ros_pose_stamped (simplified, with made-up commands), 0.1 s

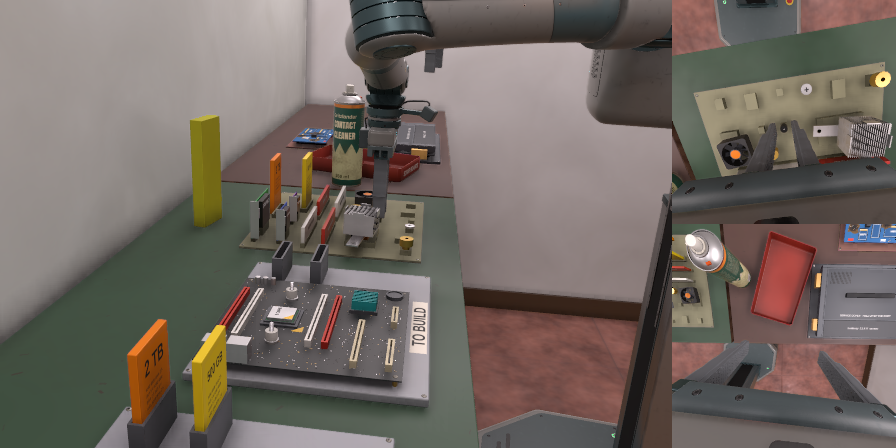R 475 -298 270, 0 0 -100, 0 -100 0, 128. L 502 152 27, 0 0 -100, -13 99 0, 27. Base. Camera 265 1342 411, 25 -91 -33, -96 -27 3
right_pose: {position: {x: 0.4747, y: -0.2976, z: 0.2702}, orientation: {x: -1.000, y: 0.000, z: 0.001, w: 0.000}}
right_gripper: {position: 0.1280}
left_pose: {position: {x: 0.5016, y: 0.1516, z: 0.0267}, orientation: {x: 0.063, y: -0.998, z: -0.002, w: 0.001}}
left_gripper: {position: 0.0275}
base: {forward: 0.0000, left: 0.0000, turn_left: 0.000}

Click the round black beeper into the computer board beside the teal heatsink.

right_pose: {position: {x: 0.4746, y: -0.2974, z: 0.2701}, orientation: {x: -1.000, y: 0.000, z: 0.002, w: 0.000}}
left_pose: {position: {x: 0.5004, y: 0.1518, z: 0.0259}, orientation: {x: 0.067, y: -0.998, z: -0.002, w: 0.001}}
left_gripper: {position: 0.0005}
base: {forward: 0.0000, left: -0.0001, turn_left: 0.000}
